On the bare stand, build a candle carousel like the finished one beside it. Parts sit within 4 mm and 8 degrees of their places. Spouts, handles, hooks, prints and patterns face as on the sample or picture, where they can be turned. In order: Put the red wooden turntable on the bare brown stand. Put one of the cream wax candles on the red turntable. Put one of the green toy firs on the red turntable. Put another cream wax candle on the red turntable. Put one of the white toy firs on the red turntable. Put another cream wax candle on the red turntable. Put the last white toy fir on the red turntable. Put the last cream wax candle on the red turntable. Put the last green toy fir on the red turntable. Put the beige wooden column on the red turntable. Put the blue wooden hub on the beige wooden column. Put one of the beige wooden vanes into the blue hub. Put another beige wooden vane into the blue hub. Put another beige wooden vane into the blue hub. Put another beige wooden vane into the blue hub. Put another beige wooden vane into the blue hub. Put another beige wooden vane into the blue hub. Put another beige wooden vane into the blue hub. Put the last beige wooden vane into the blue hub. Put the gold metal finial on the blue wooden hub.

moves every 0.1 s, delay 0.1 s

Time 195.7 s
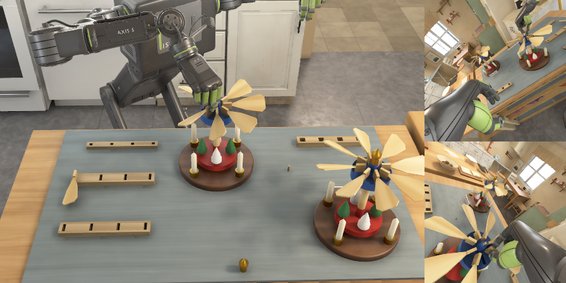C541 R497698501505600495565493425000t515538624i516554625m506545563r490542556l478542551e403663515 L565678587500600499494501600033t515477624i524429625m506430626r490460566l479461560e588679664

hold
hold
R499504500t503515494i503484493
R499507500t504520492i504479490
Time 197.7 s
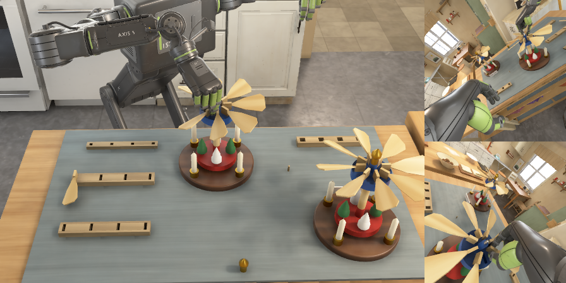C541 R497700501504600495566493425000t516536623i517557625m506545563r490543556l478542551e403664515 L565678587500600499494501600033t515477624i524429625m506430626r490460566l479461560e588679664

Rt500499500
Rt500499501i499502500m500500502r500499502l501498502
R499497501t500499501i499502500m500499507r500498506l501498503
R499486501t500498501i499502500l500498506
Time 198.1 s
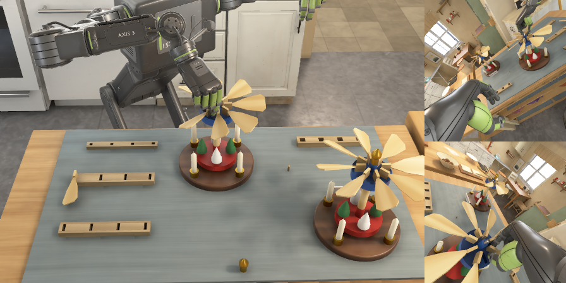C541 R497700501504600495566493425003t516534624i516560625m506544566r490542559l479540553e403664515 L565678587500600499494501600033t515477624i524429625m506430626r490460566l479461560e588679664

R496476500500499500500m500500503
R485479499500497500500m500500502r500500502l500500503e486495505
R471489498500495500500m500500502r500500502l501500502e471503507
R456501496501492500500e456516509
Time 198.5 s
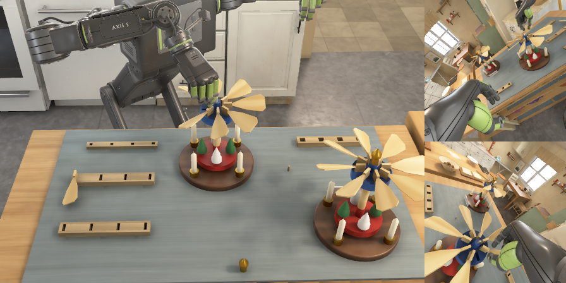C541 R491692500504600495569494428005t515533625i516561625m506544570r490541563l478539558e397663517 L566678587500600499494501600033t515477624i524429625m506430626r490460566l479461560e588679664

R446511494502489500500m500500502r500500502l501500502
R443518493502486500500m500500502r500500502
R444521492502485501500m500500502
R445522492503484501500m500500502r500499501
